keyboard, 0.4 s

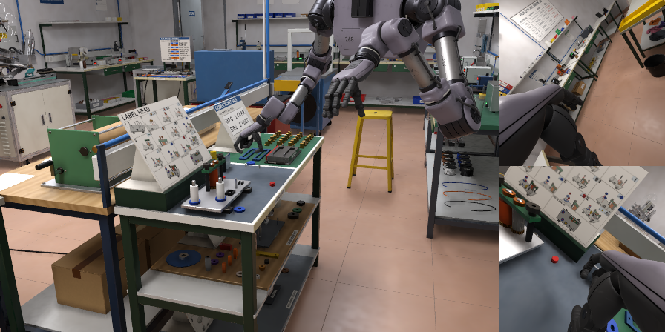R -13 534 1871, 0 100 -7, -99 1 16, 31, tips 15 15 109, 24 78 111, 5 44 74, -11 40 66, -27 38 60. L 241 228 1165, -1 98 -21, 84 12 52, 96, tips 15 12 123, 26 -105 124, 5 -106 125, -16 -106 122, -40 -102 103. Base. Camera 1424, -1 30 95, 100 2 0

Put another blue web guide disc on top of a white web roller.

R> d6 f29 w89 e11
